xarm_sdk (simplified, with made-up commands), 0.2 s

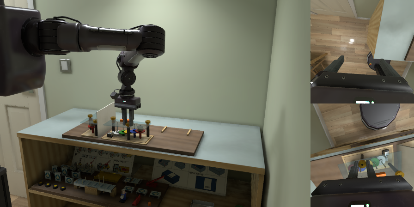R 387 -323 108, 0 0 -100, 15 99 0, 23. L 481 420 290, 0 0 -100, 0 -100 0, 110. Base. Camera -648 -799 497, 92 31 -25, 32 -95 0
right.set_servo_cartesian([386.9, -323.2, 107.9, -179.8, 0.0, 171.6])
right.set_gripper_position(176)
left.set_servo_cartesian([480.6, 419.9, 290.3, -179.9, 0.1, 0.0])
left.set_gripper_position(850)
base.move(0.0, 0.0, 0.0)

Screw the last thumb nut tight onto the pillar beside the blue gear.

right.set_servo_cartesian([386.7, -322.5, 107.4, -180.0, 0.4, 151.1])
right.set_gripper_position(292)
left.set_servo_cartesian([480.5, 420.2, 290.1, -179.9, 0.1, 0.0])
